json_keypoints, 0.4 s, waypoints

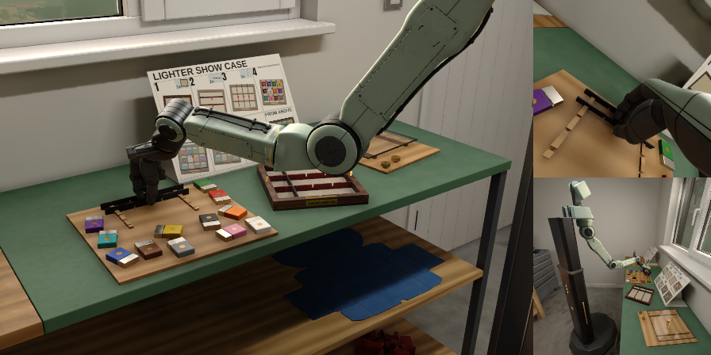R 713 -278 32, 5 -6 -100, 62 -78 8, 9, tips 19 42 149, 31 70 150, 8 70 149, -14 48 80. Base. Camera 339 965 629, 7 -91 -40, -100 -8 1
{"arm": {"points": [706.9, -271.0, 151.2, 703.6, -266.8, 30.4, 721.7, -289.8, 32.7], "thumb": [19.1, 41.6, 148.8], "index": [31.1, 70.2, 149.5], "middle": [7.7, 70.0, 149.4], "ring": [-13.8, 48.4, 79.6]}, "base": [0.0, 0.0, 0.000]}

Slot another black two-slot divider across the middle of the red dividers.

{"arm": {"points": [706.4, -270.8, 150.0, 703.9, -267.9, 29.4, 720.4, -288.6, 31.4], "thumb": [19.1, 45.1, 148.8], "index": [31.1, 68.2, 150.0], "middle": [8.2, 67.6, 150.3], "ring": [-13.8, 48.4, 79.7]}, "base": [0.1, 0.0, 0.000]}
